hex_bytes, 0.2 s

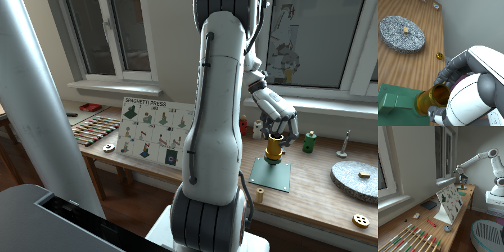R 296 412 650, -1 100 -1, 68 0 -74, 41, tips 21 37 176, 34 99 178, 9 99 178, -14 58 81, -31 58 73. Base. Camera 1397, -3 46 89, 100 7 0

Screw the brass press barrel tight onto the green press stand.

80880080481E803D6ECE1800800800800800800800800800800800800800800800800800800
